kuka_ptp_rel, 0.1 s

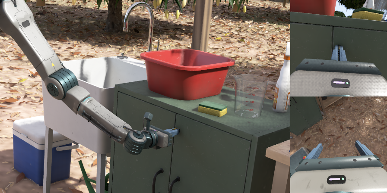R joints -3 31 104 63 -63 131, 538 -305 825, 51 54 -67, 76 -65 5, 110. L joints 32 20 33 -79 -73 -66, 602 699 809, 0 100 0, 100 0 0, 3. Torso joints 780. Camera 1770 -623 1444, -69 67 -27, 68 73 8

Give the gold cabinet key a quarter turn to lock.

L: PTP_REL {A1 0.35, A2 0.00, A3 -0.72, A4 -0.39, A5 0.00, A6 3.64}
L: GRIP(0.0)
